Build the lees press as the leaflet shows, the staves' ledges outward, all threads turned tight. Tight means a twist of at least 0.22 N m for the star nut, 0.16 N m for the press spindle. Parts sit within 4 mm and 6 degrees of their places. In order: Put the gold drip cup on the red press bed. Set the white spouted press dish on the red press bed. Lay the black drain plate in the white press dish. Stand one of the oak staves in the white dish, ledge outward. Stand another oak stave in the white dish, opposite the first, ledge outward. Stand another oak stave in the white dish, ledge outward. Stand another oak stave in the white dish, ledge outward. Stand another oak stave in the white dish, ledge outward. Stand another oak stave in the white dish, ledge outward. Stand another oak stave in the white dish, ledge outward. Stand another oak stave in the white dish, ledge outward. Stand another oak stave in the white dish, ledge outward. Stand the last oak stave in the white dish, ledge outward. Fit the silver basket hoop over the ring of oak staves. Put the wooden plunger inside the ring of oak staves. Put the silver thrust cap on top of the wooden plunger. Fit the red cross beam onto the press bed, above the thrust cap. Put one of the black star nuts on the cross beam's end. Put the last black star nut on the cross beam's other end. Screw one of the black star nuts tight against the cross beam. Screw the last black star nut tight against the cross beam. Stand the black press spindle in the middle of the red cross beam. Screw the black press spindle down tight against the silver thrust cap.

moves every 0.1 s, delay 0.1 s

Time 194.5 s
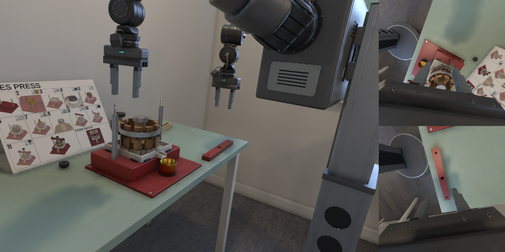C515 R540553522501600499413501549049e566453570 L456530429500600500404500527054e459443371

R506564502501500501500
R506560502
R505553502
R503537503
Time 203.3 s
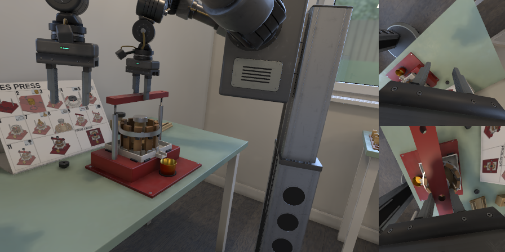C515 R460539472499600500414499551036e472447527 L436530390500600500401500486054e462443337

R500504501
R500500500
hold
hold
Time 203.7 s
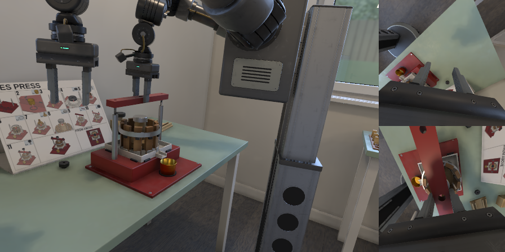C515 R460541472499600500414499551036e471448527 L436530390500600500401500486054e462443337

hold
R501502500
R501507500
R501510500
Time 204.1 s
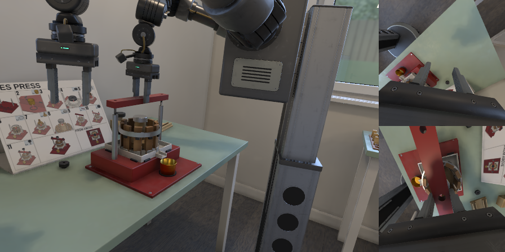C515 R460542472499600500414499551036e471449527 L436530390500600500401500486054e462443337

R500510500
R500509500
R501508500
R501504500
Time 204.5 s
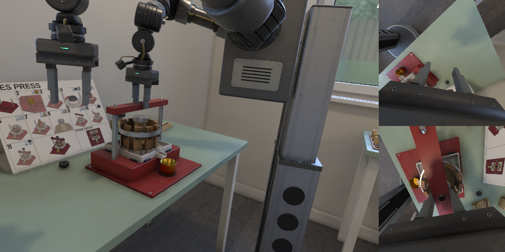C515 R460547472499600500414499552036e470452527 L436530390500600500401500486054e462443337

hold
hold
R500500500500500500513 L500500500500500500490
hold
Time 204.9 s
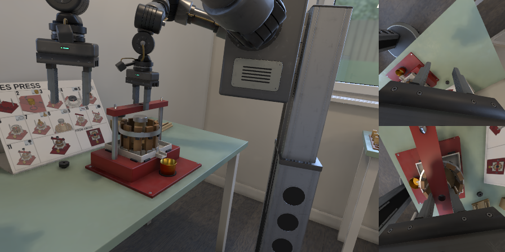C515 R460548472499600500414499551036e470453526 L436530390500600500401500486054e462443337

hold
hold
R500497500
R501491500
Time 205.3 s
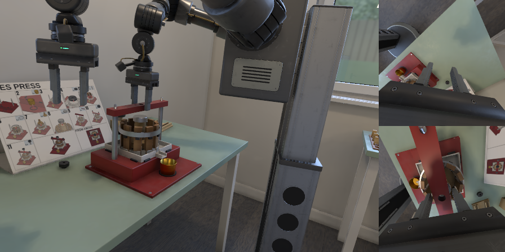C515 R460548472499600500414499552049e470453526 L436530390500600500401500486044e462443337

R501481501 L499502503500498500500
R500471503 L497506507500495500500
R499468510 L493513515500489500500
R499472520 L487522525500481500500
